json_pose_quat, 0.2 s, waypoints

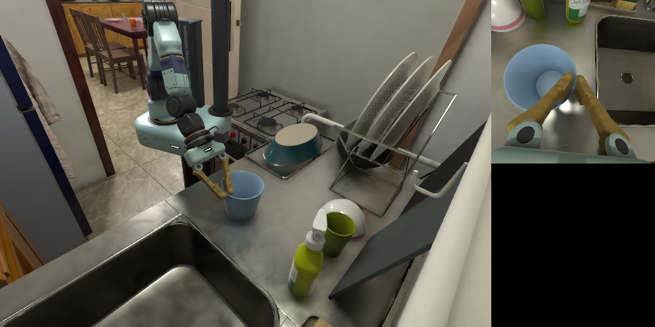R 295 311 86, 32 63 -71, 84 -54 -10, 1. Camera 698 486 493, -77 -25 -59, -34 94 5
{"arm": {"position": [0.295, 0.311, 0.086], "rotation": [0.222, -0.819, -0.426, -0.312], "gripper": 0.001}}

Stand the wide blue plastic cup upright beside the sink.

{"arm": {"position": [0.295, 0.310, 0.080], "rotation": [0.220, -0.819, -0.427, -0.314], "gripper": 0.000}}
